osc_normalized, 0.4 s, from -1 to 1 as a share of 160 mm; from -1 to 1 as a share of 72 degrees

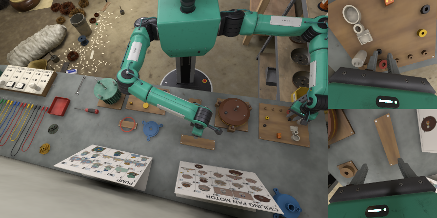R 632 46 934, 0 0 -100, 93 -36 0, 80. L 536 600 836, 0 -1 -100, -66 -75 0, 25. Base. Camera 864 -38 1810, -38 -11 -92, -2 99 -12

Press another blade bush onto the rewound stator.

[0.000, 0.000, 0.000, 0.000, 0.000, 0.000, -0.46, 0.004, 0.067, -0.055, 0.000, 0.000, 0.000, 0.55, 0.000, 0.000, 0.000]
